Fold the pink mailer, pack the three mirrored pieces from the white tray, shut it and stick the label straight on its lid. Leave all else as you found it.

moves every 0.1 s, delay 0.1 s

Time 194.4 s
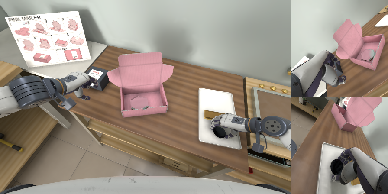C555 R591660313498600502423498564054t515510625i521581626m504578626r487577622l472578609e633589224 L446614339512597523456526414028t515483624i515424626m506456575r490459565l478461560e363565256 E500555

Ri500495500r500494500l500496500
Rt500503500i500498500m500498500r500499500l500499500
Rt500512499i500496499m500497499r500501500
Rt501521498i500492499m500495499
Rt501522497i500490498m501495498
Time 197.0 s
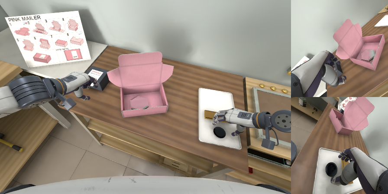C555 R591647313498600502423498564071t515503625i521590626m504590626r487590622l472592608e636582223 L446614339512597523456526414028t515483624i515424626m506456575r490459565l478461560e363565256 E500555

hold
R500500500
hold
R500502500
R501513499
R501525498e498506502
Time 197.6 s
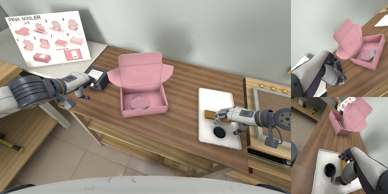C555 R591645313498600502423498564071t515503625i521590626m504590626r487591622l472592608e636581223 L446614339512597523456526414028t515483624i515424626m506456575r490459565l478461560e363565256 E500555

R501532498e496511502
R501530499
R500521500
R499512500
hold
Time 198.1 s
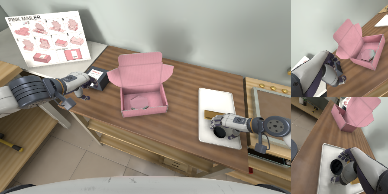C555 R591659312498600501423498564071t515503625i521590626m504590626r487591622l472592608e634587224 L445614339512597523456526414028t515483624i515424626m506456575r490459565l478461560e363565256 E500555

hold
hold
hold
Rt500504500i500496500m500495500r500496500l500493501
hold
Rt500504500m500495500r500496500l500493501
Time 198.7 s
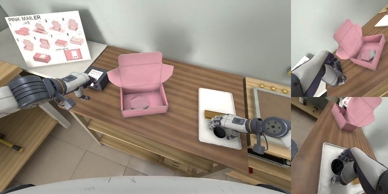C555 R591660312498600502423498564066t515506625i521587626m504587626r487588622l472586609e633587224 L446614339512597523456526414028t515483624i515424626m506456575r490459565l478461560e363565256 E500555

Rt500504500i500496500m500495500r500496500l500495500
Rt500504500i500496500m500495500r500496500l500495500
Rt500504500i500496500m500495500r500495500l500496500
Rt500504500i500496500m500495500r500495500l500496500
Rt500504500i500495500m500495500r500495500l500496500
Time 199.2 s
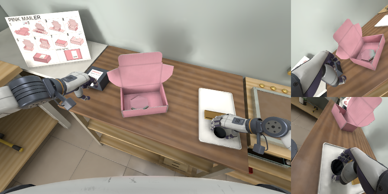C555 R591660312498600502423498564056t515511625i521582626m504581626r487582622l472580609e633587224 L446614339512597523456526414028t515483624i515424626m506456575r490459565l478461560e363565256 E500555

Rt499499500i500495500m500499500r500495500l500496500
Rt500503500i500499500m500499500r500495500l500499500
Rt500512499i500496499m500497499
Rt501520498i499493499m500495499
Rt501522497i499490499m500494498
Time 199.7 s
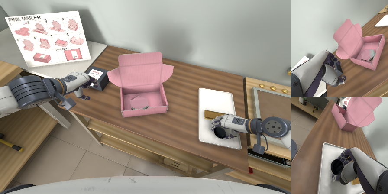C555 R591660312498600502423498564053t515512625i521580625m504579626r487575622l472576609e633587224 L446614339512597523456526414028t515483624i515424626m506456575r490459565l478461560e363565256 E500555

Rt501521496i499488498m501491498r500498500l500498500
Ri500487498
R500500500t501520497
hold
Rt501516498i499491499m500493499
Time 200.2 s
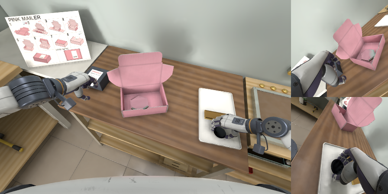C555 R591660312498600502423498564051t516513624i522580625m504579626r487573622l472575609e633587224 L446614339512597523456526414028t515483624i515424626m506456575r490459565l478461560e363565256 E500555

Rt500505500i500497500m500498500
Rt500499500i500501500m500501500r500501500l500501500
Rt500497500i500503500m500503500r500504500l500504500
Rt500496500i500505500m500505500r500506500l500506500
Rt500491500i499511500m500511500r500515500l500516499
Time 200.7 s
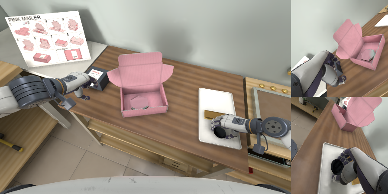C555 R591660312498600502423498564056t515510624i522582625m504581626r487575622l472577609e633587224 L446614339512597523456526414028t515483624i515424626m506456575r490459565l478461560e363565256 E500555

Rt500493500i500507500m500508500r500514500
hold
R500499500t500499500
R500495500
R500489500
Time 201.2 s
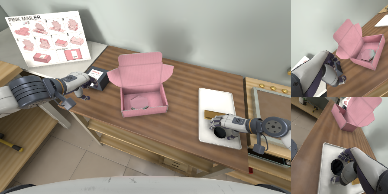C555 R591659312498600502423498564072t515503624i522590625m504590626r487590622l472592608e633587224 L446614339512597523456526414028t515483624i515424626m506456575r490459565l478461560e363565256 E500555

R500479500t500501500
R500471500
R500471500i499500500
R500476500
R500486500
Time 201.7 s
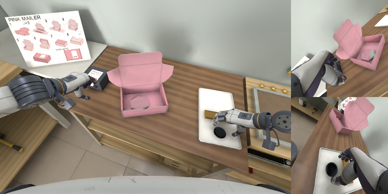C555 R592647312498600502423498564071t515504624i521590625m504590626r487590622l472592608e636581223 L446614339512597523456526414028t515483624i515424626m506456575r490459565l478461560e363565256 E500555

hold
hold
hold
R500513499
R501526499
R501532500
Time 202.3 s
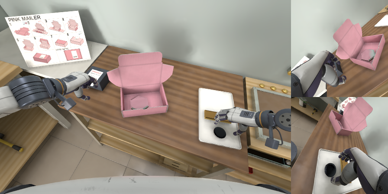C555 R591647312498600502423498564071t515504624i521590625m504590626r487590622l472592608e636580223 L446614339512597523456526414028t515483624i515424626m506456575r490459565l478461560e363565256 E500555

R501530500
R500521500
R500512500
R500504500
hold
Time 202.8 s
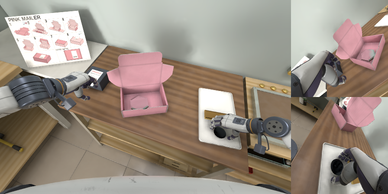C555 R592660312498600502423498564071t515504624i521590625m504590626r487590622l472592608e634587224 L445614339512597523456526414028t515483624i515424626m506456575r490459565l478461560e363565256 E500555

hold
R500500500
Rt500505500i500495500m500495500r500496500l500495501
hold
Rt500505500i500495500m500495500r500496500l500494500
Rt500504500i500495500m500495500r500496500l500495500
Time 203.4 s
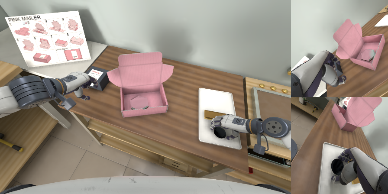C555 R592660312498600502423498564063t515508624i521586625m504586626r487587622l472587609e634587224 L446614339512597523456526414028t515483624i515424626m506456575r490459565l478461560e363565256 E500555

Rt500504500i500495500m500495500r500496500l500496500
Rt499504500i500495500m500494500r500495500l500495500
Rt499504500i500495500m500494499r500495500l500495500
Rt500499500i501500500m500494499r500495500l500495500
Rt501505500i500498500m500499500r500494500
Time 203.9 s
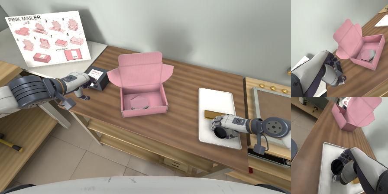C555 R592660312498600502423498564054t515511624i521580625m504579626r487580622l472579609e634587224 L446614339512597523456526414028t515483624i515424626m506456575r490459565l478461560e363565256 E500555

Rt501514499i500495500m500498500
Rt501522497i500490499m500497499
Rt501521497m501495498
Rt501520497i500487498m501491498r500497499l500498500
Ri499486498
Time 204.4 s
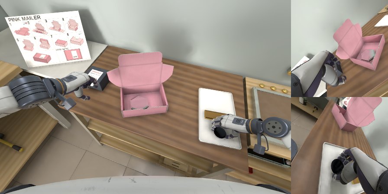C555 R592660312498600502423498564051t515514624i522580625m504580625r487574622l472576609e634587224 L446614339512597523456526414028t515483624i515424626m506456575r490459565l478461560e363565256 E500555

Rr500498500
Rt501520497
hold
Rt501516498i500490499m500494499
Rt500505500i500497500m500498500
Rt500499500i500501500m500501500r500501500l500501500
Rt500497500i500503500m500503500r500504500l500504500
Rt500495500i500505500m500505500r500506500l500506500
Rt500490500i500511500m500510500r500514500l500516499
Rt500493500i500507500m500508500r500514500
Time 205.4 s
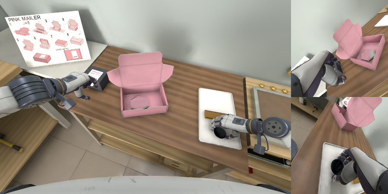C555 R592660312498600502423498564058t515510625i521583626m504582626r487576622l472579609e634587224 L446614339512597523456526414028t515483624i515424626m506456575r490459565l478461560e363565256 E500555

hold
R500499500
R500495500
R500489500
R500479500t500501500
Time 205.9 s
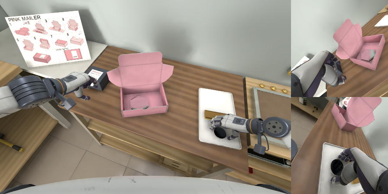C555 R592659312498600502423498564072t515503625i521590626m504590626r487590622l472592608e634586224 L446614339512597523456526414028t515483624i515424626m506456575r490459565l478461560e363565256 E500555

R500471500
R500471500
R500476500
R500486500
hold
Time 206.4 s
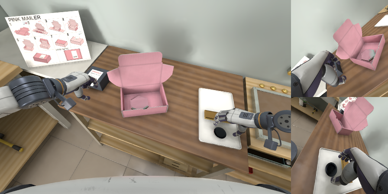C555 R592646312498600502423498564071t515504625i521590626m504590626r487590622l472592608e637580223 L446614339512597523456526414028t515483624i515424626m506456575r490459565l478461560e363565256 E500555

hold
R500500500
R500502500
R500514500
R501526499
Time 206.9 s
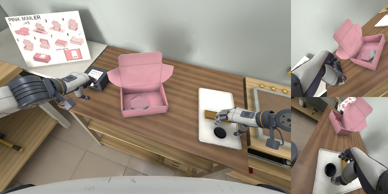C555 R592646312498600502423498564071t515504625i521590626m504590626r487590622l472592608e637579222 L446614339512597523456526414028t515483624i515424626m506456575r490459565l478461560e363565256 E500555

R501531500
R500530500
R500522500e497508503
R500512500e498504502
R500504500
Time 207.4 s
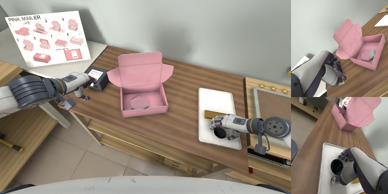C555 R592660312498600501423498564071t515504625i521590626m504590626r487590622l472592608e634585224 L446614339512597523456526414028t515483624i515424626m506456575r490459565l478461560e363565256 E500555

hold
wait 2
Rt500504500i500496500m500495500r500496500l501495501
hold
Rt500505500i500496500m500495500r500496500l500494501
Rt500504500i500495500m500495500r500495500l500495500
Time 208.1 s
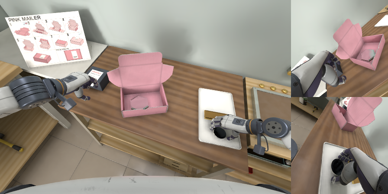C555 R592660312498600502423498564065t515506624i521587626m504586626r487587622l473587609e634586224 L446614339512597523456526414028t515483624i515424626m506456575r490459565l478461560e363565256 E500555

Rt500504500m500495500r500495500l500496500
Rt500504500i500495500m500495500r500495500l500496500
Rt500504500i500495500m500494500r500495500l500496500
Rt500505500i500495500m500494500r500495500l500496500
Rt499500500i500495500m500494500r500495500l500496500
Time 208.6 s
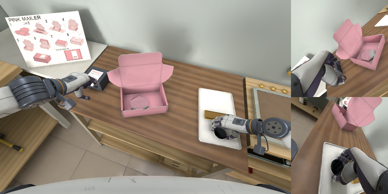C555 R592660312498600502423498564055t515510624i521581626m504580626r487580622l473581609e634586224 L446614339512597523456526414028t515483624i515424626m506456575r490459565l478461560e363565256 E500555

Rt500504500i499498500m500499499r500495500l500496500
Rt500513499i499496499m500498499
Rt501522498i499493499m500496499
Rt501522497i500491499m500494499
Rt501522497i500488499m501492498r500498500l500498500
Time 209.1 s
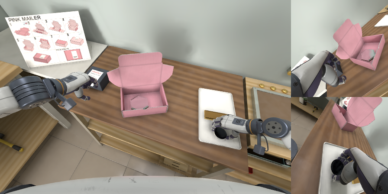C555 R592660312498600502423498564052t515512624i521579625m504578626r488574622l472576609e634586224 L446614339512597523456526414028t515483624i515424626m506456575r490459565l478461560e363565256 E500555

Ri500487498m501490498
Rr500498500
hold
R500497500
R500492500
